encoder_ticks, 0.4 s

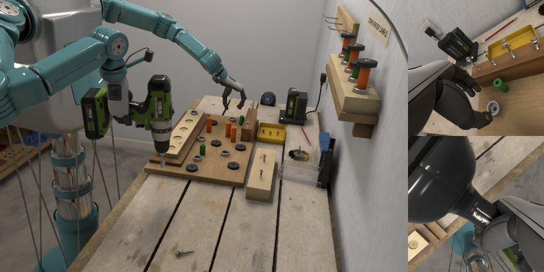R joints 55 57 -50 129 84 -99 148, 346 -183 257, -8 73 -68, 7 -67 -74, 0, tips 15 58 109, 21 44 88, 5 37 78. L joints 64 53 -86 83 36 -57 81, 549 392 91, 0 0 -100, -86 -50 0, 42, tips 15 -19 124, 21 -76 125, 4 -76 125. Torso joints 445. Base. Camera 748 -1034 648, -20 88 -44, 97 24 3
2670,2694,1481,3510,3009,924,3730,0,15,58,109,21,44,88,5,37,78,2781,2652,1065,2990,2453,1398,2965,42,15,-19,124,21,-76,125,4,-76,125,445,0,0,2048

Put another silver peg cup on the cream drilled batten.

2678,2694,1480,3523,3001,914,3741,0,20,90,80,19,33,75,6,35,69,2738,2615,1064,2918,2421,1450,2981,42,16,-19,124,21,-76,125,4,-75,125,445,0,0,2048
